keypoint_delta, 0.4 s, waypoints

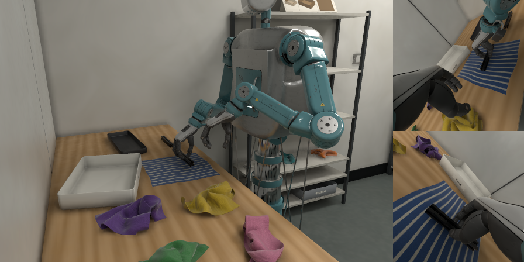R -62 482 1243, 1 100 0, -92 0 -39, 15, tips 15 31 124, 22 60 126, 4 61 126. L 69 370 1062, 0 100 0, 99 0 -13, 41, tips 15 -19 124, 21 -75 125, 4 -75 125. Base. Camera 532, -1 29 96, 100 2 0

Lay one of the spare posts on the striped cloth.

R502525496487501493513501505t502518494i498488495m500493497 L500500500t500500500i500500500m500500500 B500500500
